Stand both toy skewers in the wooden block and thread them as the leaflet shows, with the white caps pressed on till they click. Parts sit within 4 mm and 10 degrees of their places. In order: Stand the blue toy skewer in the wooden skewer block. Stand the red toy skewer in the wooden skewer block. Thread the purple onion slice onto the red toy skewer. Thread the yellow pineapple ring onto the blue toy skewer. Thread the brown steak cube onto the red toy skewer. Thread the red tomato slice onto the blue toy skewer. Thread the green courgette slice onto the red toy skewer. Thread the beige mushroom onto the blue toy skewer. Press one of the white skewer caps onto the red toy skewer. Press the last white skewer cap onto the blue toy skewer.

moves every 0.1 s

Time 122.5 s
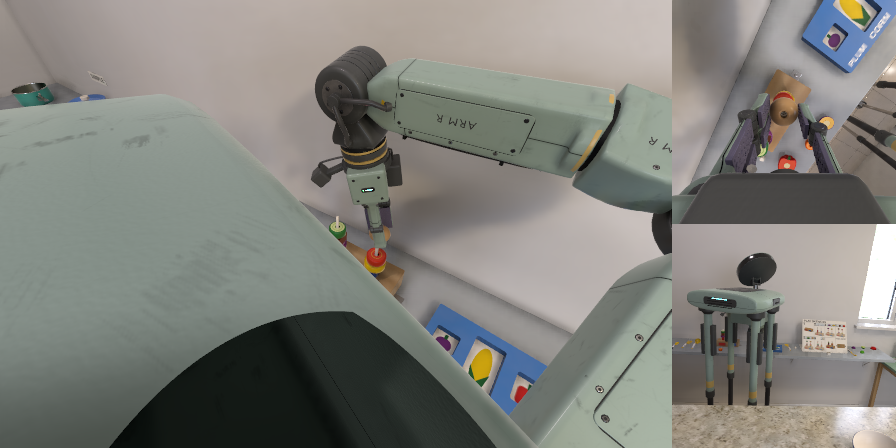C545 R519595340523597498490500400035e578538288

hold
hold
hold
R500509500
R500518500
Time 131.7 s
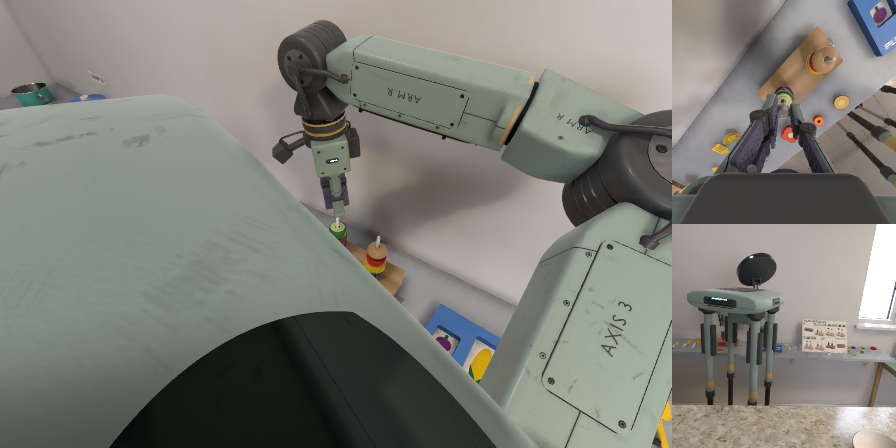C545 R501592353512599502516500401015e567541301

R499506500
R500505500
R500505500
R501504500
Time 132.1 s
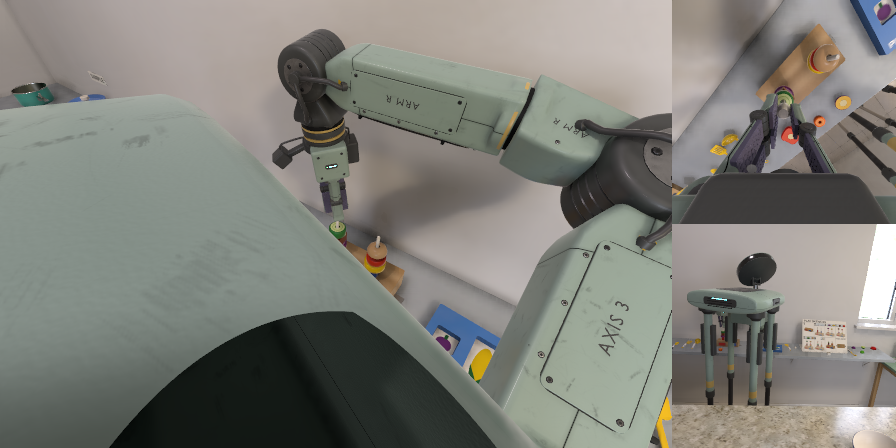C545 R501594353512599502516500401015e568542301

R500505500
R500504500
R500503500
hold
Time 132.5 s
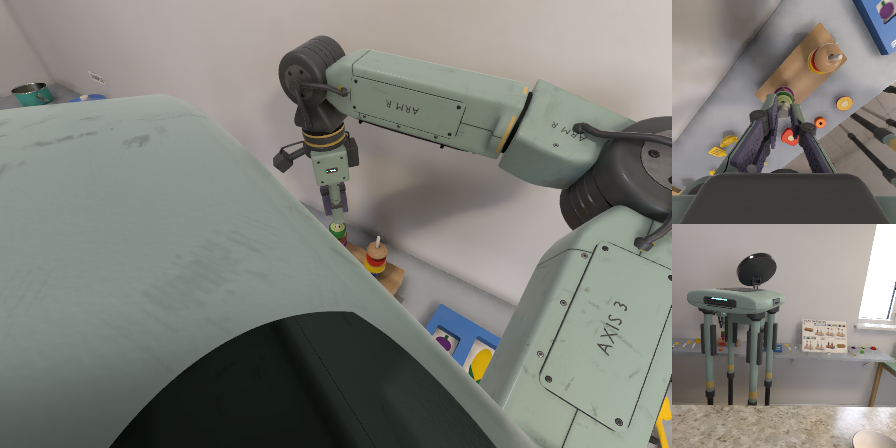C545 R501596353512599502516500401015e568543302

hold
hold
R500502500
R500505500
R500506500
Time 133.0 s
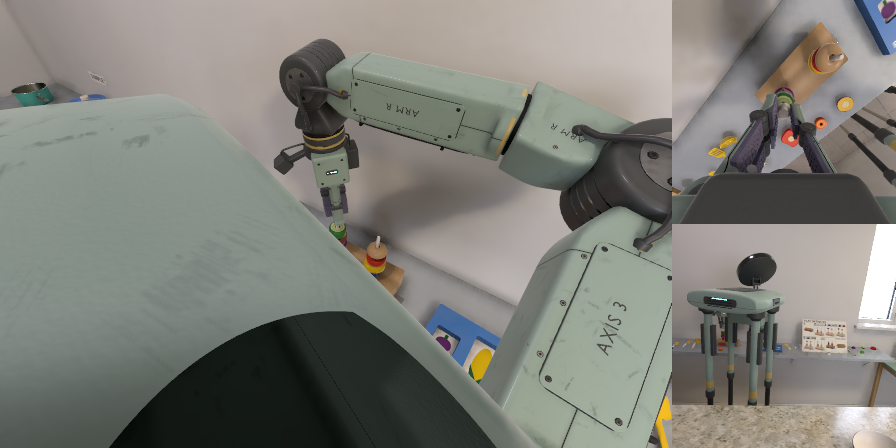C545 R501597353512599502516500401015e568543302

R500507500
R500509500
R500509500
hold
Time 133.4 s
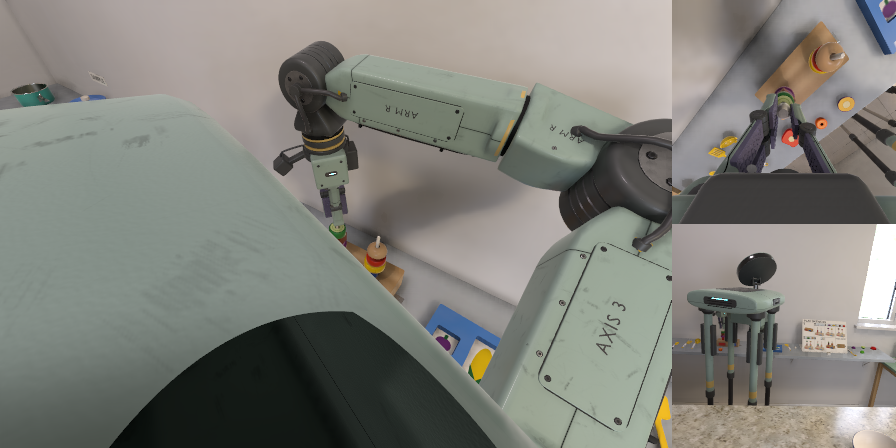C545 R501597354512599503516501401015e568544302

hold
R501505500
R501500500
R501497500
R500494500
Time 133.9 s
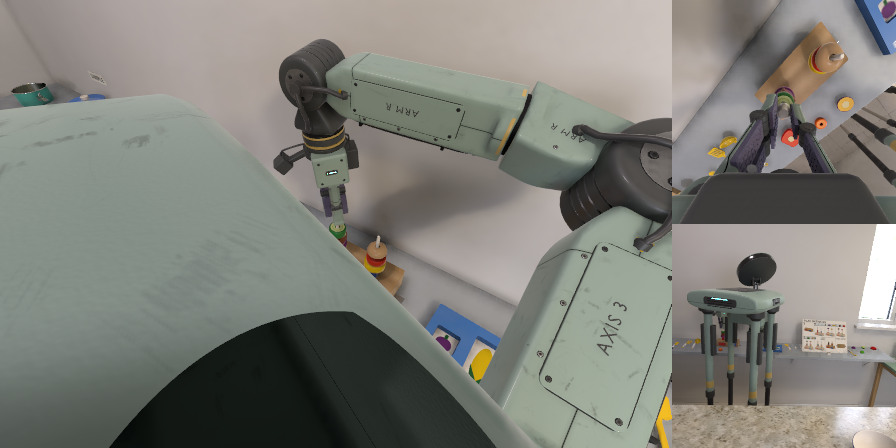C545 R501597353512599502516500401015e568543301

R500493500
R500495500
hold
hold
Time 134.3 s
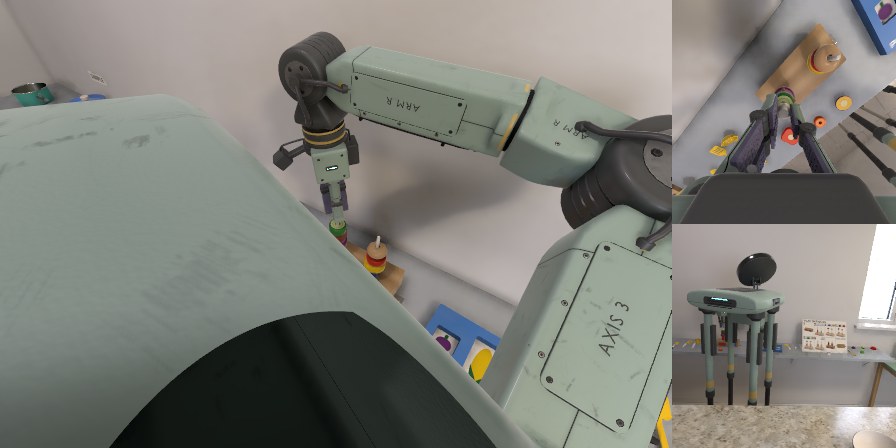C545 R501595353512599502516500401015e568543301

hold
R500503500
R500505500
R500506500
R500504500
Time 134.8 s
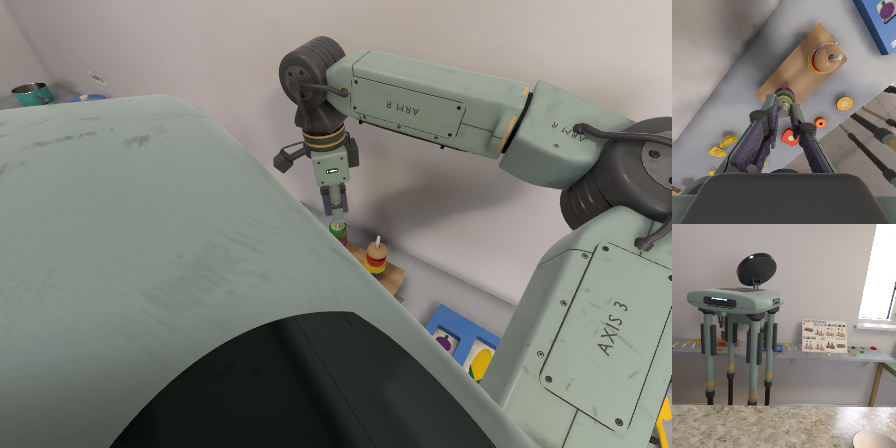C545 R501596353512599502516500401015e568543301

R500503500
hold
hold
R500500500500500500528
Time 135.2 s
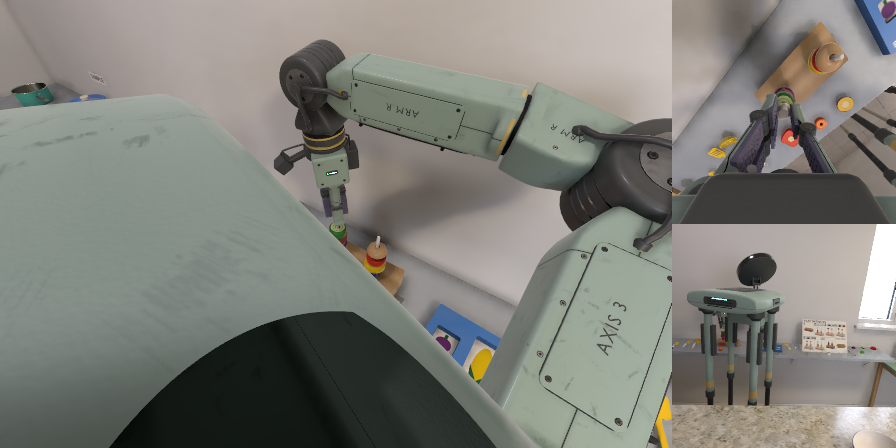C545 R501597353512599502516500401015e568543302

hold
hold
hold
hold
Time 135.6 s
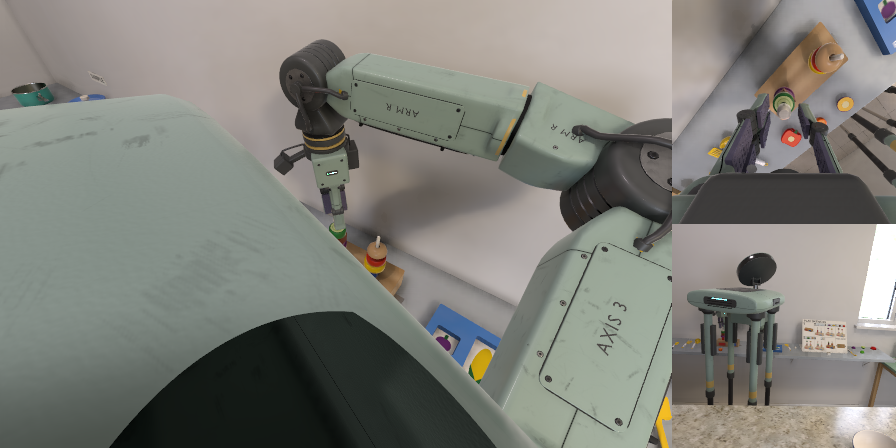C545 R501597353512599502516500401041e568543302

hold
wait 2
R500498500
R500488500
R501479500
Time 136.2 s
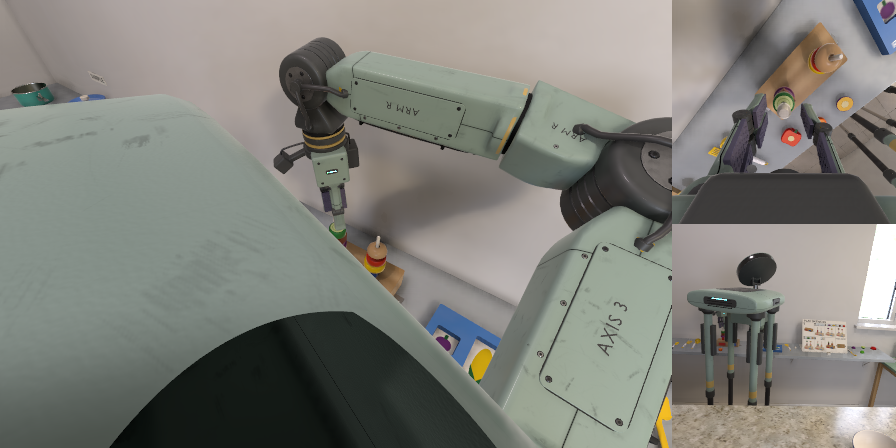C545 R501595353512599502516500401044e568543301

R505477497
R512483494500501500500
R526489486500503500500
R539494479500505500500
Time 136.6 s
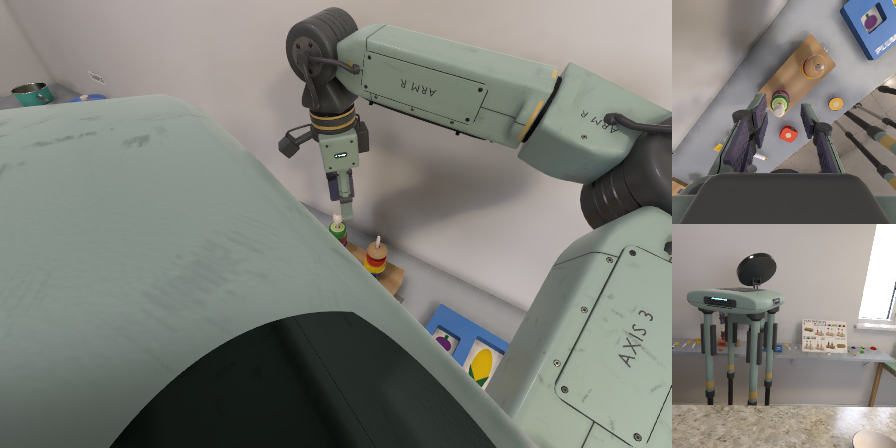C545 R506588351512599502514500401044e571540297

R548499473500505500500
R551503470499505500500
R550507469499506500500
R550508469499506500500
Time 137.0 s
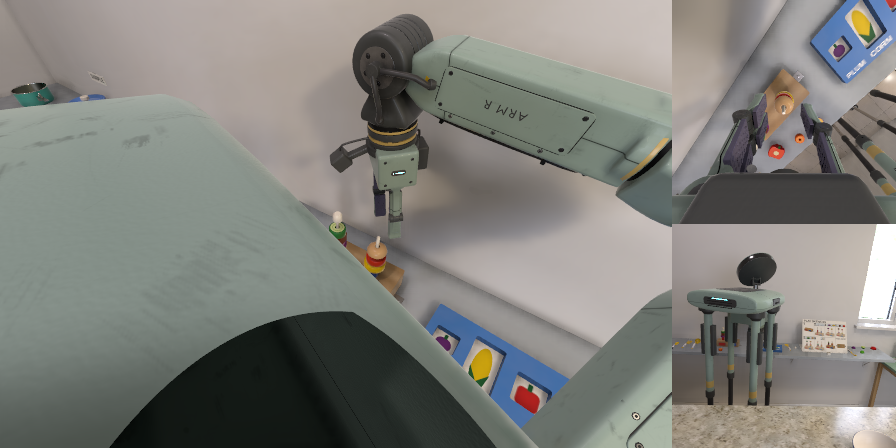C545 R526588339512599501506501400044e586542279

R550510467499506500500
R549510467499506500500
R548511467499506500500
R548512465499506499500
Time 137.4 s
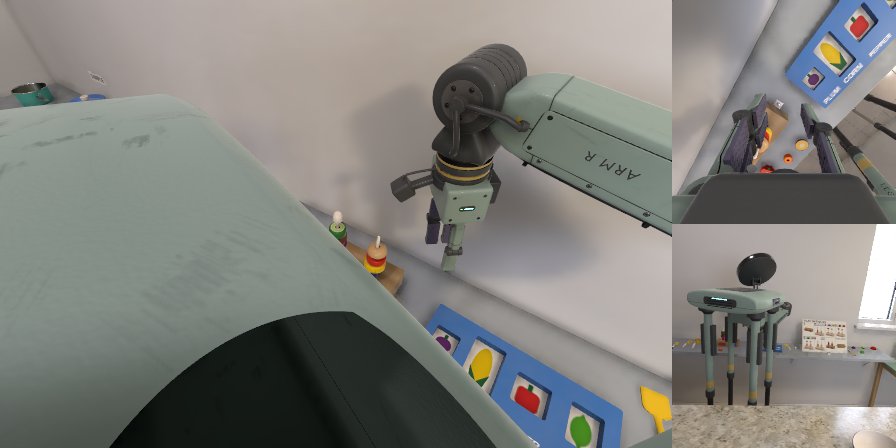C545 R546592326511599500498500400044e597548258

R547513464499505499500e511505439
R545513465500505500500e505503439
R546514464500506500500
R546515464500506500500e498509441
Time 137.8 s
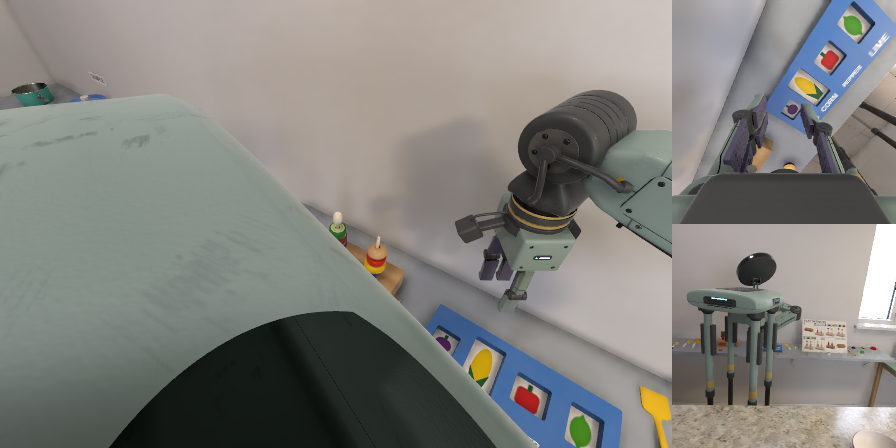C545 R565598311511599500490501400044e601552233

R545515464499505499500e491501443
R545513464499505499500e489504445
R544513464500505500500
R545515463500505500500
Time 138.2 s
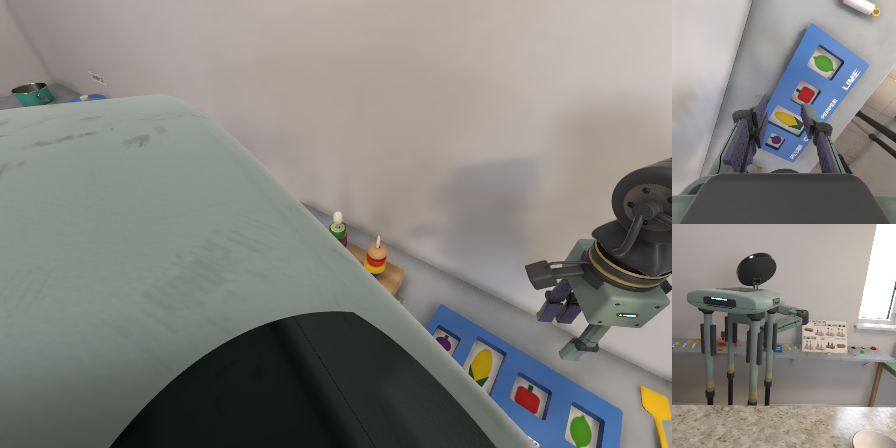C545 R584604296511599499483500401044e597556210

R544515463499505499500e482502456
R543514464499505499500e479496459
R545513464500506499500
R544514464500506500500
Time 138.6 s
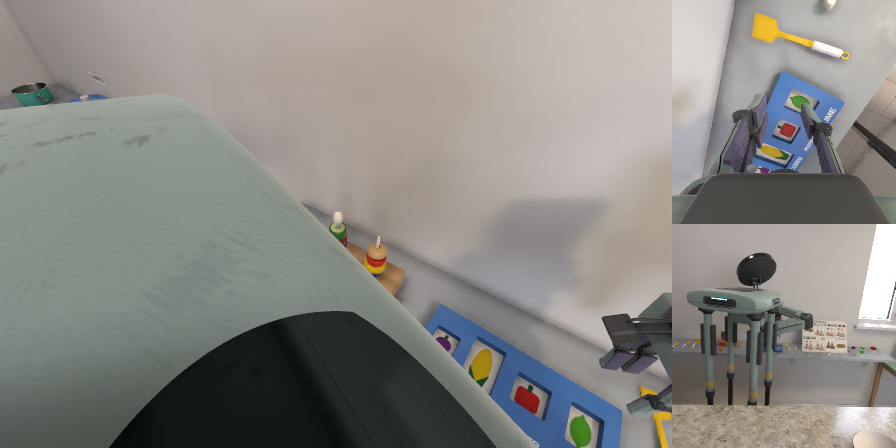C545 R602610281511599497476500403044e590558193

R546515463500505500500
R545514464500505499500
R544513465500505499500
R543513465499505499500
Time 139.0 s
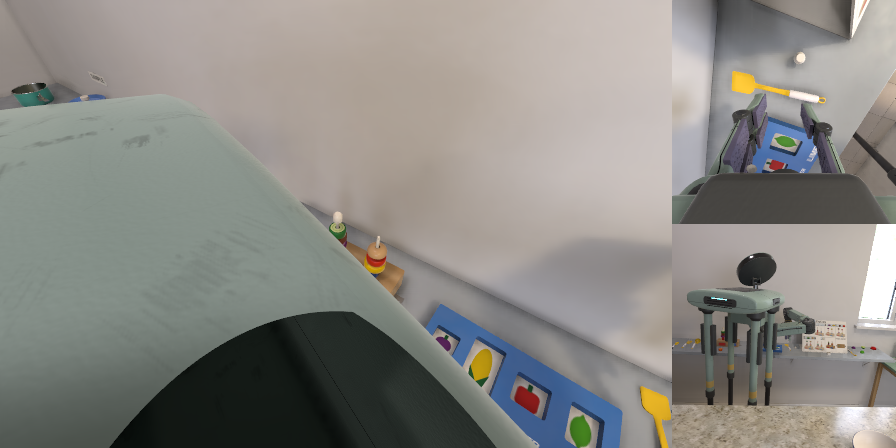C545 R620616266511599497469500405044e584564183

R536511471499504499500
R526508479500503499500
R514504489
hold
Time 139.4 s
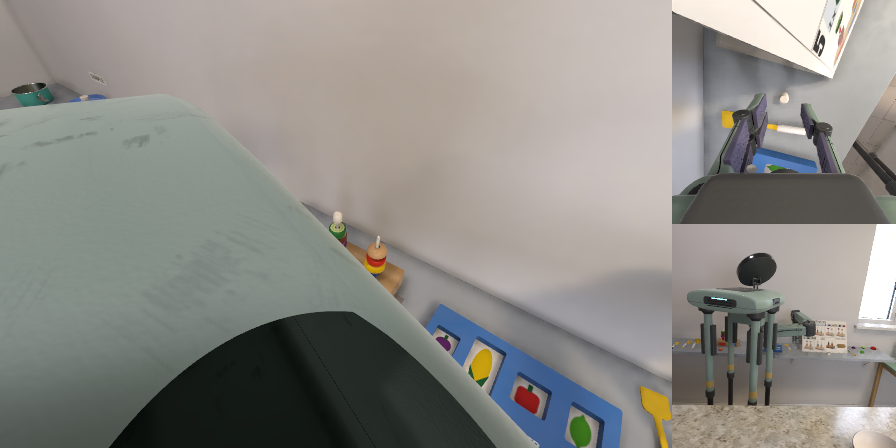C545 R631619256511599496464500407044e582567179

hold
hold
hold
hold
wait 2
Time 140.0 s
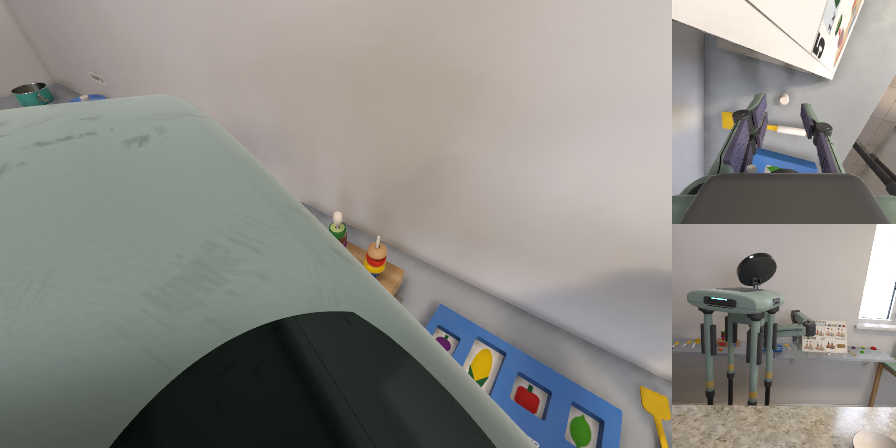C545 R631619256511599496464500407044e582567179

hold
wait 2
R500512501500500500488
R501524501
R501530501
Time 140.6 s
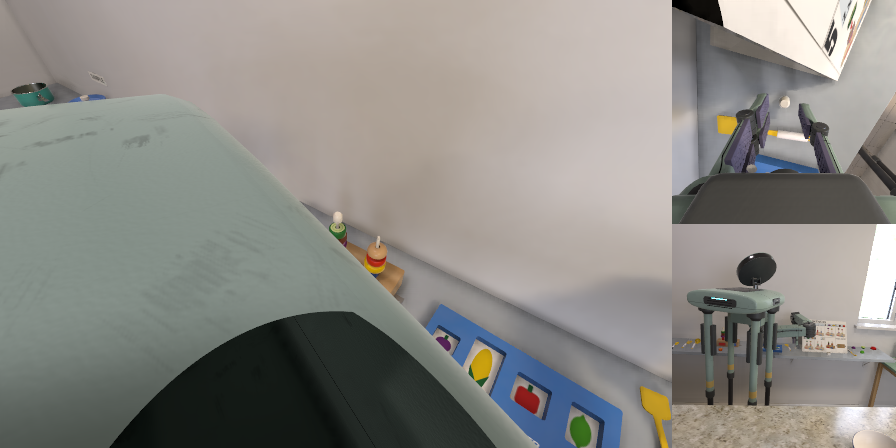C545 R631626257511599496464500407034e582569179

R500528500
R500521500
R500515500
R500508500
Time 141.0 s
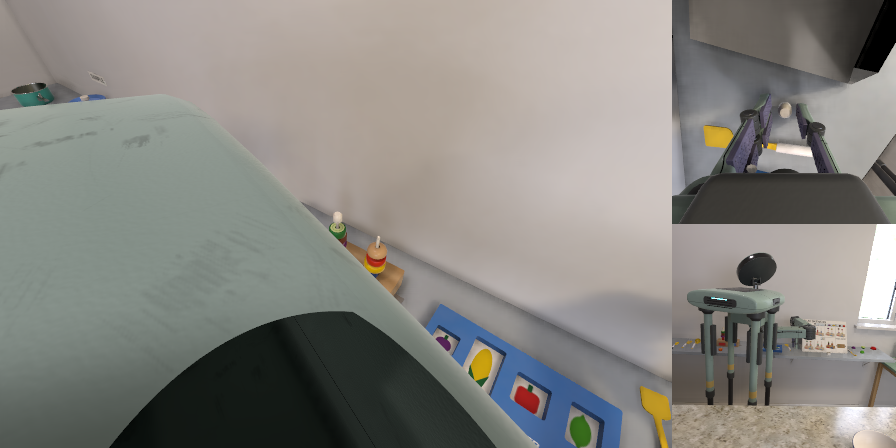C545 R631634257511599496464500407032e582573179

hold
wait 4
R501500499
hold
hold
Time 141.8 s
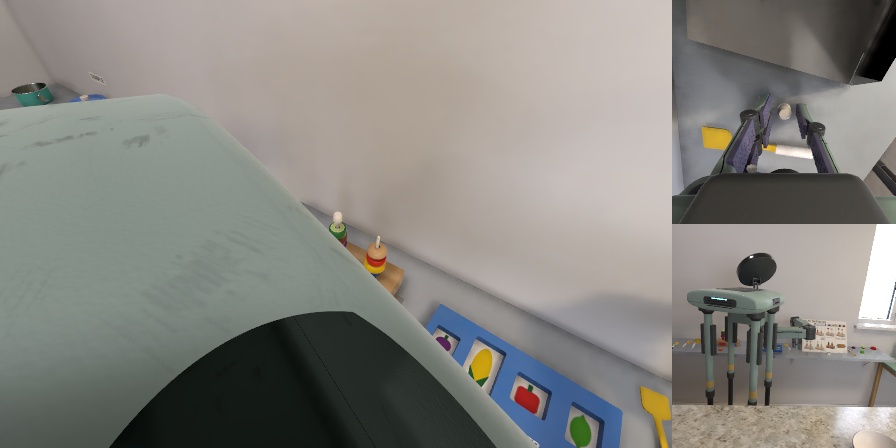C545 R632634257512599496464500407032e582574179

hold
R500500500499500500468
hold
hold
hold
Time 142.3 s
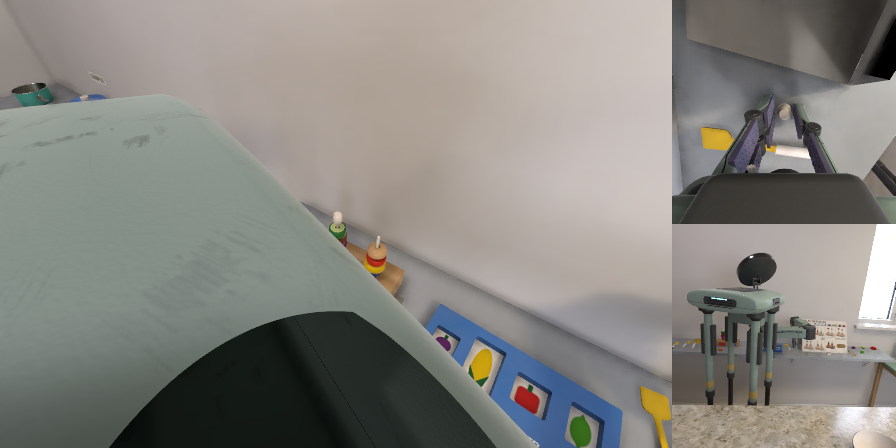C545 R632634257511599495464500407021e583573179

hold
hold
hold
hold
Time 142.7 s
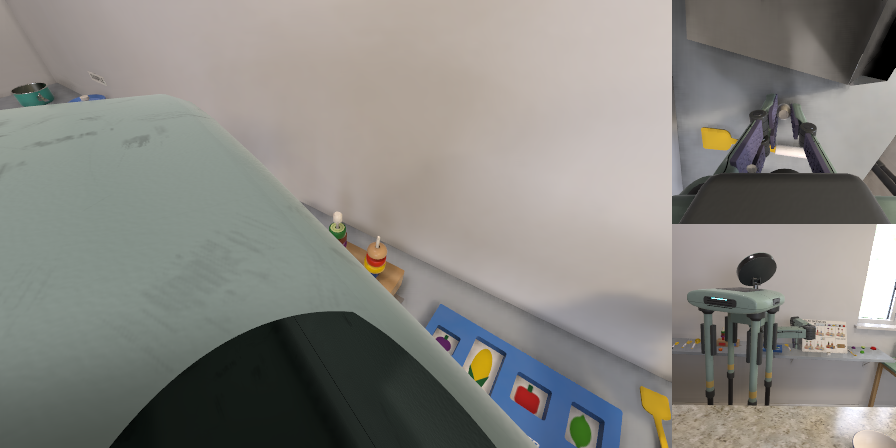C545 R632634257511599495464500407016e583573179

R500498500
R500488500
R500477500
R499473500
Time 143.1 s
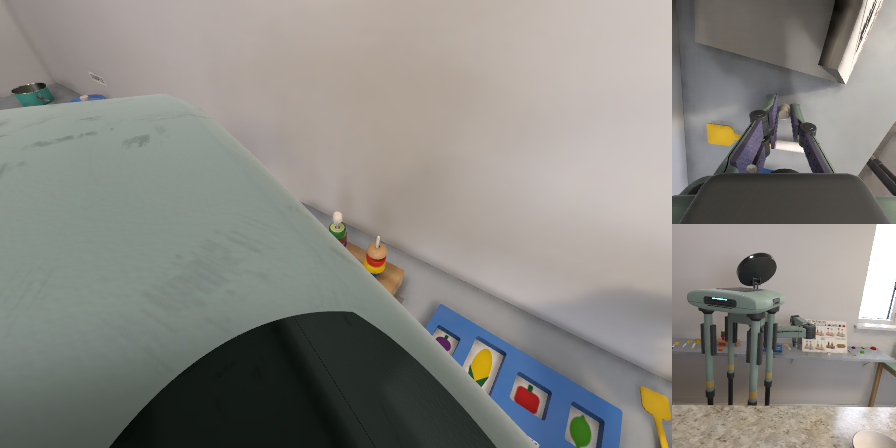C545 R632629257512599495464500407016e582571179

R497478502
R491483508
R482486517e504495505
R471487526
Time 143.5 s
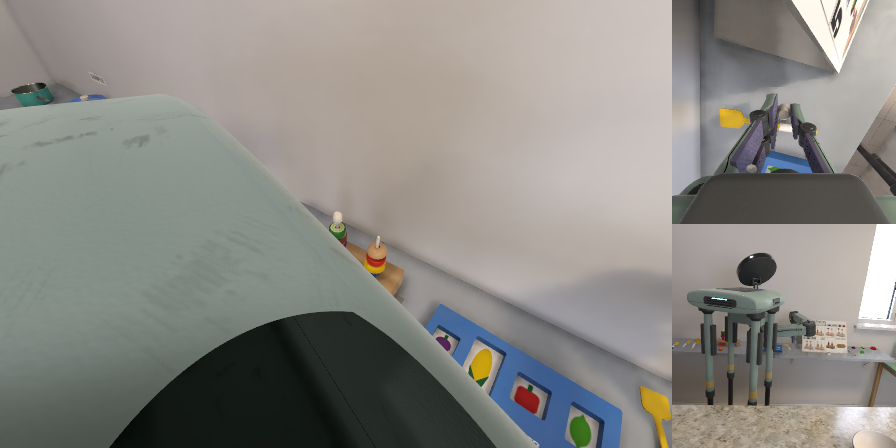C545 R628621260512599495464500407016e583567181

R463486532
R459485536
R457485537
R457486537
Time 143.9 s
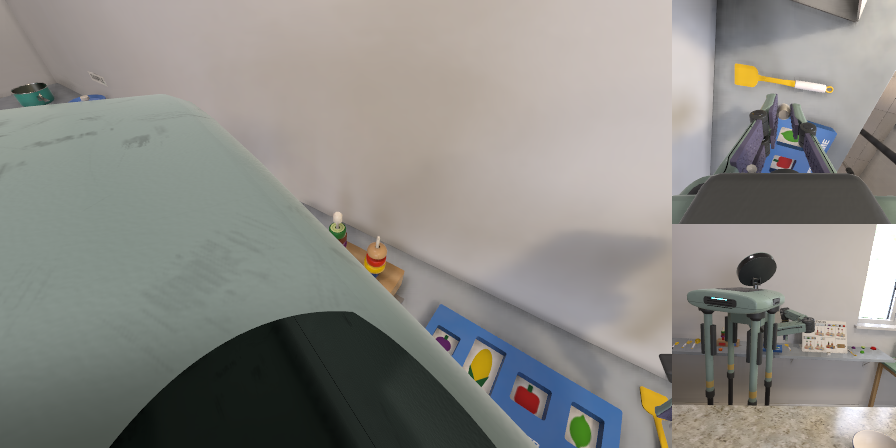C545 R612615274512599495464500407016e588562188

R458486536
R458486537
R458486537
R458485536
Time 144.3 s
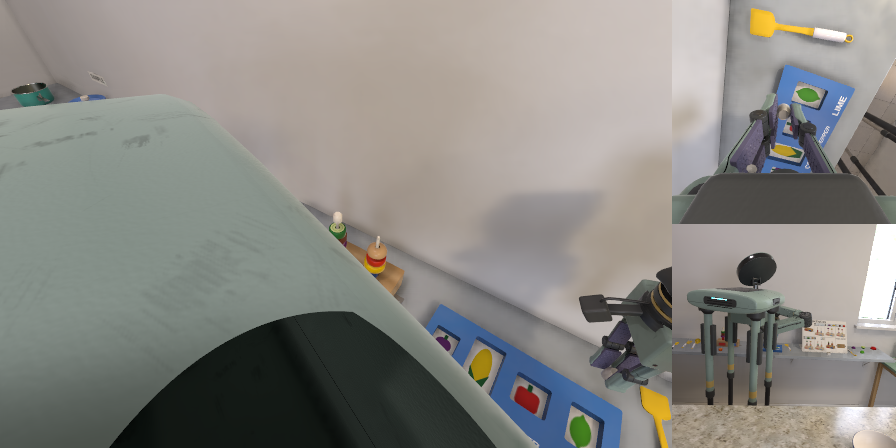C545 R595610289512599495464499407016e593555202

R458485535
R458485535
R457486535
R455486535
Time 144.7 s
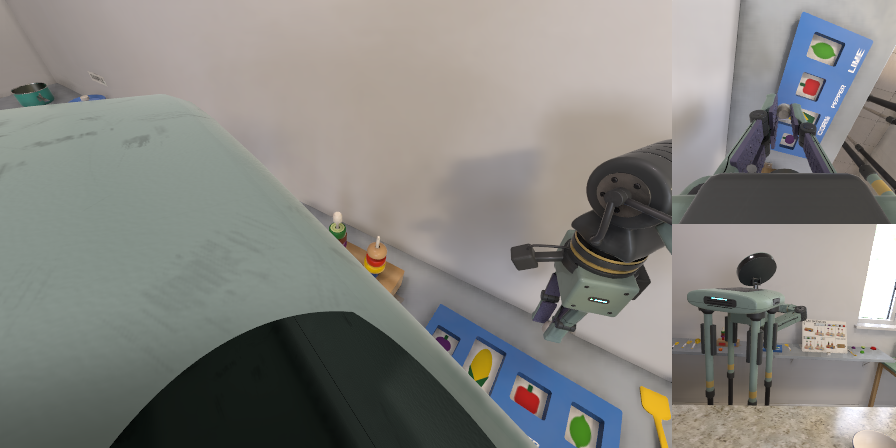C545 R577604303512599495464499407016e597547220

R455486534
R455486532e503497553
R454487531e501500554
R453489532e495494554
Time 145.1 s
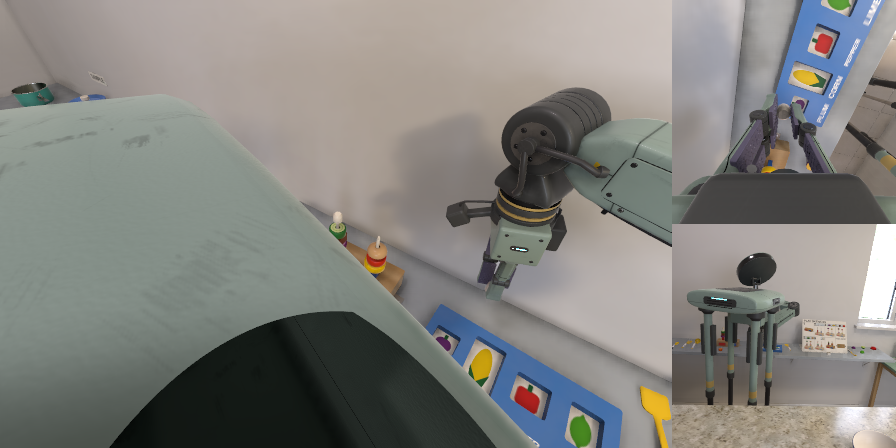C545 R559598316512599495464500407016e597543241

R453488532e490493556
R452489530e489501557
R452490530e484499556
R453490529e479493551
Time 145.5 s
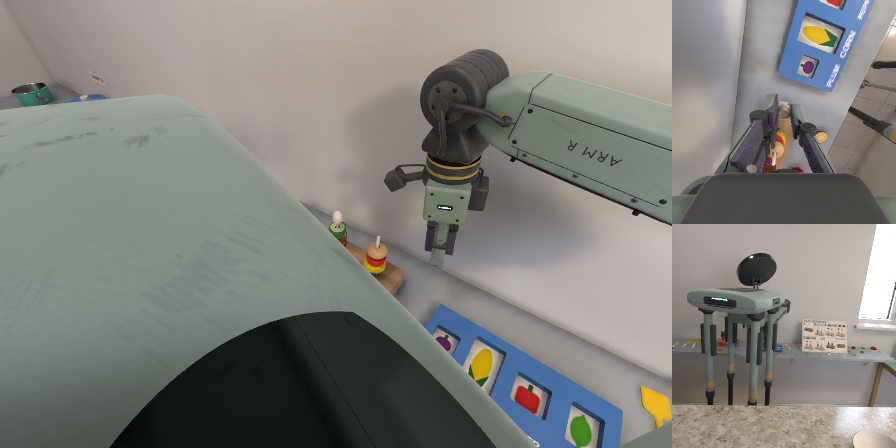C545 R539593329512599495464499407016e592541265

R455490528e479502550
R463492523e482506541
R473495517e485503529
R487497508e492498512
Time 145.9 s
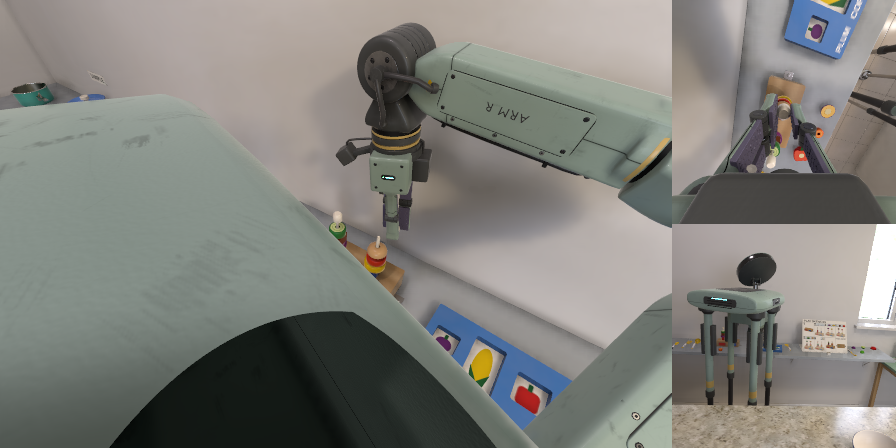C545 R524590338512599495464499407016e584541282

R495499502501500500500
hold
hold
hold
hold
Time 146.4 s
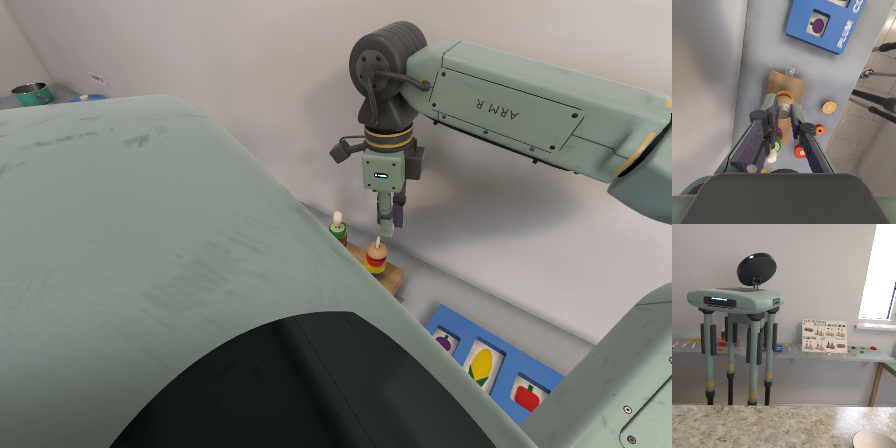C545 R522590339512599496464500407016e583541283

hold
R497502502
R494504503
R492505503
R493506503
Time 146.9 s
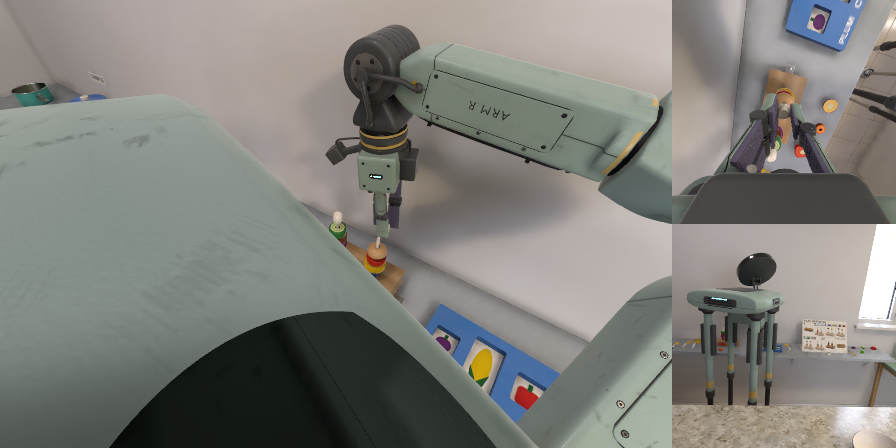C545 R521591340512599495464500407016e582541285

R495506502
R498506501
R500505500
R500505500
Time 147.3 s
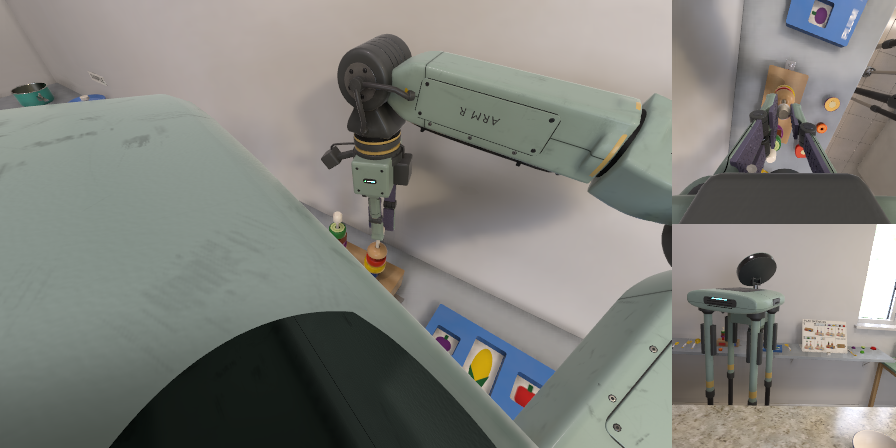C545 R519593341512599496464500407016e581542286

R500505500
R500505500
R500505500
R500504500
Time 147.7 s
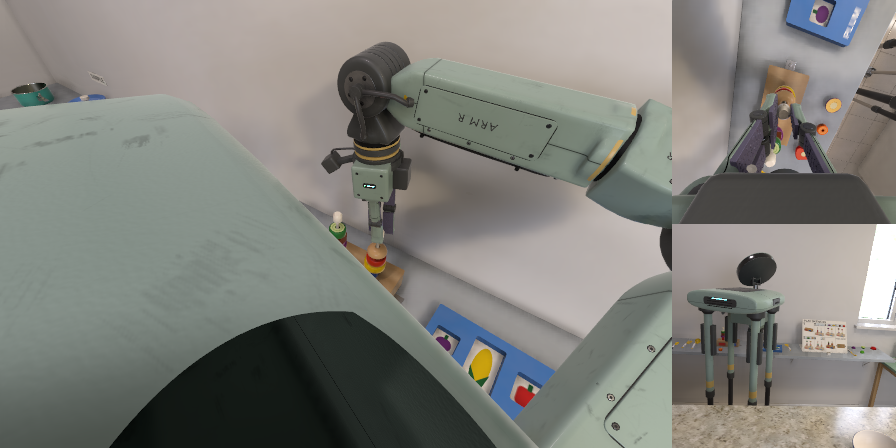C545 R519595341512599496464500407016e582543286

R500503500
R500501500
hold
hold
R500502500
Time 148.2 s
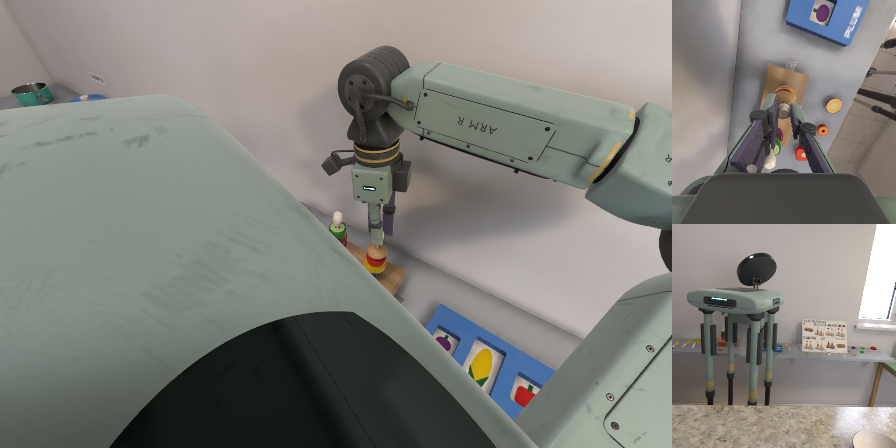C545 R519596341512599496464500407016e582543286

R500505500
R500506500
R500506500
R500508500
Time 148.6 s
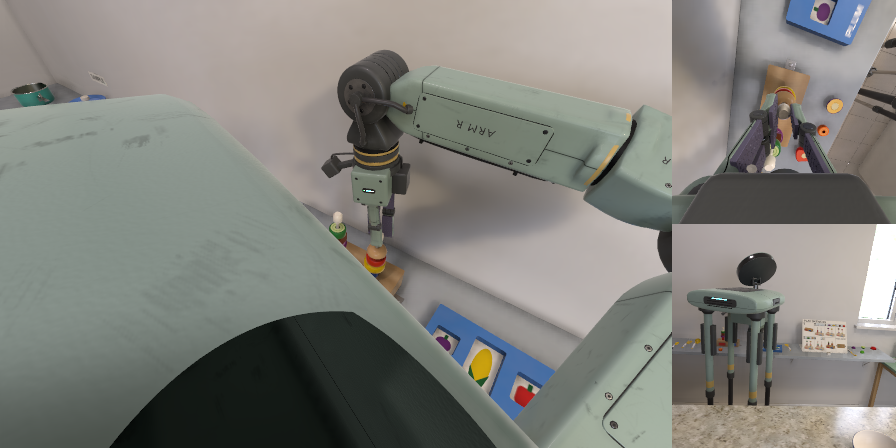C545 R519597341512599496464500407016e582543287

R500509500
hold
hold
R501504500
R501500500
